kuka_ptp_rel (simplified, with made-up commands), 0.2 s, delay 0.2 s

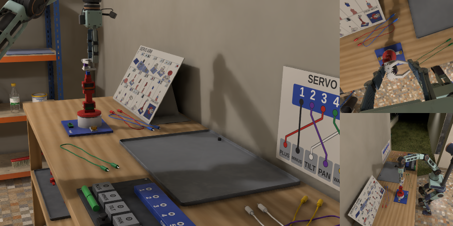R joints -19 38 31 50 -19 96 -134, 519 316 311, -1 -1 -100, -6 -100 1, 78. Torso joints 287. Base. Camera 91 -1402 540, 39 88 -25, 91 -40 1

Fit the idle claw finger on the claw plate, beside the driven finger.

PTP_REL {A1 0.07, A2 -0.05, A3 0.01, A4 0.25, A5 0.03, A6 -0.21, A7 0.02}
GRIP(88.8)
